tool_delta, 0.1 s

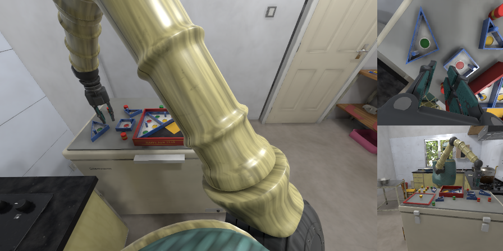R -404 423 572, 1 100 0, 87 -1 50, 28. Base. Head -43 40. Camera 1386, 0 64 77, 100 0 0

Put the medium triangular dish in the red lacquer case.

R514459502501501463500 B500500500
